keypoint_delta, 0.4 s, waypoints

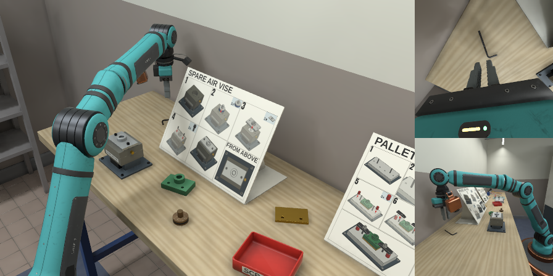R -171 684 1460, 0 100 0, 9 0 -100, 14. Camera 1678, -1 52 85, 100 3 0

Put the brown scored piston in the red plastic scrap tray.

R513396396498501519501501483
